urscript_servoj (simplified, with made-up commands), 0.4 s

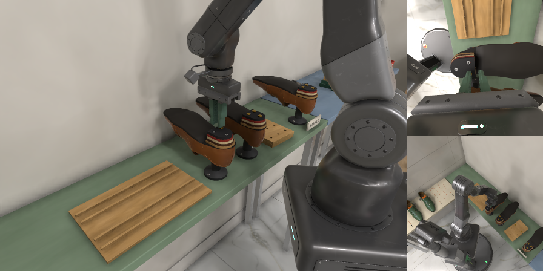R joints 26 27 111 0 42 -78, 348 -216 167, 0 0 -100, 78 -62 0, 16. Torso joints 507. Camera 305 465 519, 10 -86 -50, -99 -12 0
servoj([0.4620, 0.4733, 1.9401, 0.0044, 0.7274, -1.3639])
rq_move(217)
set_torso([0.507])

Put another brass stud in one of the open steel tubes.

servoj([0.4957, 0.4396, 1.9190, 0.0046, 0.7817, -1.3976])
rq_move(203)
